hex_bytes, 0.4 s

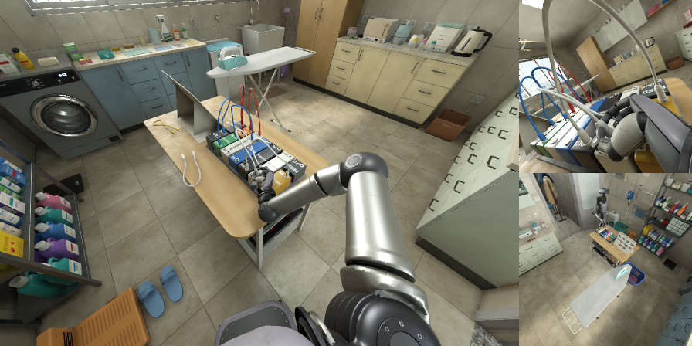R -15 509 476, -65 16 74, 74 -4 67, 3, tips 14 26 91, 16 46 93, 6 37 53, -8 36 47. Base. Head -18 48. Camera 1374, 0 74 67, 100 0 0

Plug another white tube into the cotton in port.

7EE7FC801800800800FE3800800800800800800800800800800800800800800800800800
